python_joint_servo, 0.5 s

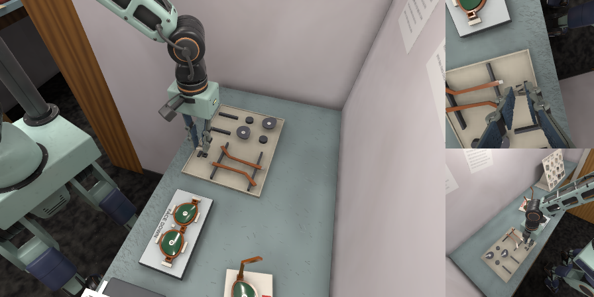R joints -63 21 -19 113 10 47 114, 330 323 953, 1 1 -100, -97 -25 -1, 21. Torso joints 347. Camera 638 -6 1460, -37 52 -77, 82 58 -1
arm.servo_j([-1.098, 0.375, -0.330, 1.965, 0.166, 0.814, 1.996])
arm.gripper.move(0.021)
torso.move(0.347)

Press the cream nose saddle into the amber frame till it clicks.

arm.servo_j([-0.897, 0.289, -0.388, 2.044, 0.153, 0.831, 1.731])
arm.gripper.move(0.012)
